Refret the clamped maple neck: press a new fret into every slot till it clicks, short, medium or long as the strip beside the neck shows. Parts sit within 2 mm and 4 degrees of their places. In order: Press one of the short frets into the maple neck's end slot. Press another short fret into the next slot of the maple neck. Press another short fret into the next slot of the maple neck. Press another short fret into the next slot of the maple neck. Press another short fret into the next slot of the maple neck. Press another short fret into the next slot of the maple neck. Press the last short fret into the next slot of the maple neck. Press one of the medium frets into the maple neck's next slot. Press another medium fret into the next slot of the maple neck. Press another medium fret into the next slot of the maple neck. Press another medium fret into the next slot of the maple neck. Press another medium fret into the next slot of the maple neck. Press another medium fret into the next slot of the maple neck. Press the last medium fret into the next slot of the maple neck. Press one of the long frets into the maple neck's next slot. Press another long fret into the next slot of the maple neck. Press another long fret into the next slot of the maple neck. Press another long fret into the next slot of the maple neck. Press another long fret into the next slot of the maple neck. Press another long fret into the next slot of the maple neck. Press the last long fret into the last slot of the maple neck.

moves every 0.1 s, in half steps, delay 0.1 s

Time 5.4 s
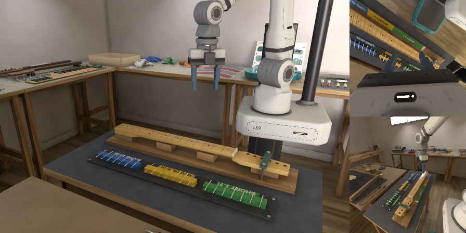C521 R527557457500600501598499522062e592449503

R544550404499468501500
R542550406499468501500
R541552404499468499500
R541552404499468499500
R541552404499468499500
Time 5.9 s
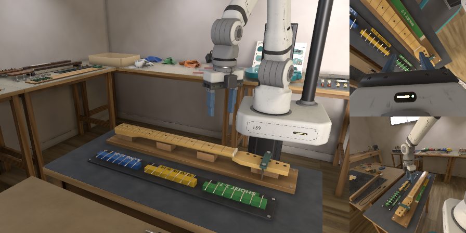C521 R537570433500600501588499548062e584451490

R542552406497468500500
R542554406497468500500
R542556406499468499500
R542558406500468500500
R541558407500468500500
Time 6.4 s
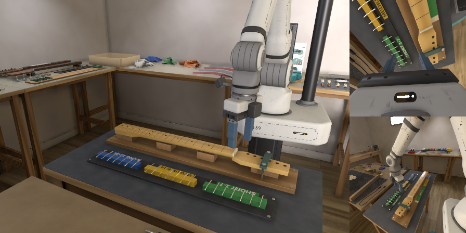C521 R548583410500600501571499570062e579458471

R539560409497468500500
R537562414497468500500
R531558428497470500500
R523550447500472500500
R515534469499480499500
